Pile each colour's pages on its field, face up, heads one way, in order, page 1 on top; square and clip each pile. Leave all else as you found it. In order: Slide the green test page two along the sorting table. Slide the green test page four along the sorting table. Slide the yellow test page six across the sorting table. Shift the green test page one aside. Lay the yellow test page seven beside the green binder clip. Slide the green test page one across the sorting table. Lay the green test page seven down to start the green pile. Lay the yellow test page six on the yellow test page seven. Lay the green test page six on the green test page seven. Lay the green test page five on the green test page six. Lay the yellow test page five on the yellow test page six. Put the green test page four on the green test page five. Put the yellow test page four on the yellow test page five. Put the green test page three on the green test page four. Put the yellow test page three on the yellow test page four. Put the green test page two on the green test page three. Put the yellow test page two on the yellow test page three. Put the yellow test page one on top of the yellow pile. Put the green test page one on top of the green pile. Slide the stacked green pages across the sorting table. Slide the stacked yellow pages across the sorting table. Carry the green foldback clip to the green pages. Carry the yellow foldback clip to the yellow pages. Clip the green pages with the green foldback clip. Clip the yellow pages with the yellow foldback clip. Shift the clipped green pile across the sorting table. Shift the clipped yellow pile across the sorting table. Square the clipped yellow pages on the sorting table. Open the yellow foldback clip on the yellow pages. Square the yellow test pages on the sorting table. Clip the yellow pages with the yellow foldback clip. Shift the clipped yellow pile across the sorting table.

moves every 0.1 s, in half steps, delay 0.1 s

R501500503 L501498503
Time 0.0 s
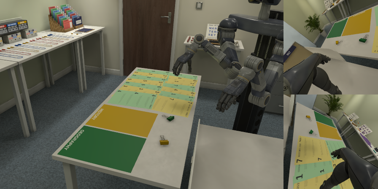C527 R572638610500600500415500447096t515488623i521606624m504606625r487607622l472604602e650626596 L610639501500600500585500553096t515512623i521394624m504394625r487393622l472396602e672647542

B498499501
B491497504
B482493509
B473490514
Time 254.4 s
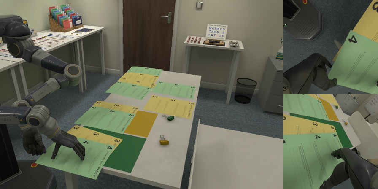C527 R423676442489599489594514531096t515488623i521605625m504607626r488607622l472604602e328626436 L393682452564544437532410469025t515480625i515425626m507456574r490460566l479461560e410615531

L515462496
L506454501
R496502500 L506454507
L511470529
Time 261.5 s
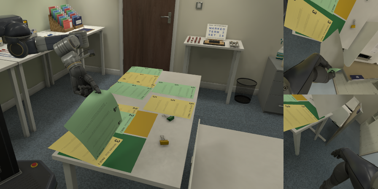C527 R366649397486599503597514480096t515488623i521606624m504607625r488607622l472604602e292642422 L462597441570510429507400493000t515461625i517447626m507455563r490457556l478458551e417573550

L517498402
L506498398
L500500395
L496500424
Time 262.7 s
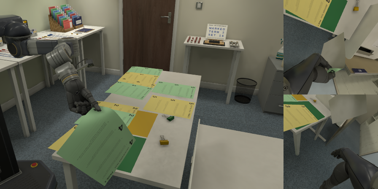C527 R366649397486599503597514480096t515488623i521606624m504607625r488607622l472604602e292642422 L466597411570509429506400493000t515461625i517447626m507455563r490457556l478458551e414574517

B498512500
B497517500
B496522500
B495527500
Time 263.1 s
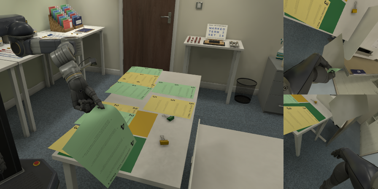C527 R369649402486599503597514480096t515488623i521606624m504607625r488607622l472604602e294642426 L469597416570509429506400493000t515461625i517447626m507455563r490457556l478458551e416574521

B495532500
B494537500
B494541500
B493545500
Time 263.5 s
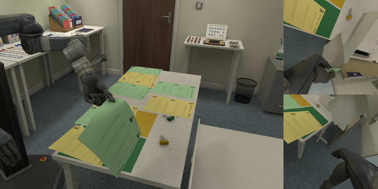C527 R377649415486599503597514480096t515488623i521606624m504607625r488607622l472604602e302642438 L477597429570509429506400493000t515461625i517447626m507455563r490457556l478458551e424574533

B492549500
B491553500
B491556500
B490559500
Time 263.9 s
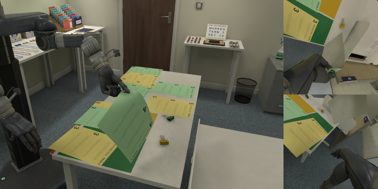C527 R389649434486599503597514480096t515488623i521606624m504607625r488607622l472604602e314642457 L489597448570509429506400493000t515461625i517447626m507455563r490457556l478458551e436574551

B490562500
B489564500
B489566500
B489568500
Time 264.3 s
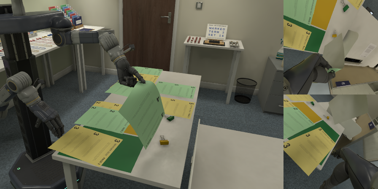C527 R404649459486599503597514480096t515488623i521606624m504607625r488607622l472604602e328642480 L505597472570509429506400493000t515461625i517447626m507455563r490457556l478458551e450574575

B489570499
B488571499
B488572500
B488572500
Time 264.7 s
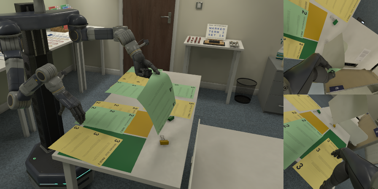C527 R421649485486599503597514480096t515488623i521606624m504607625r488607622l472604602e345642507 L522597499570509429506400493000t515461625i517447626m507455563r490457556l478458551e467574601

B488571500
B488571500
B489570500
B489569500
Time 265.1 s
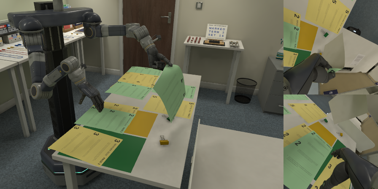C527 R439649513486599503597514480096t515488623i521606624m504607625r488607622l472604602e363642534 L539597526570509429506400493000t515461625i517447626m507455563r490457556l478458551e485574629

B489567500
B489565500
B490562500
B490560500
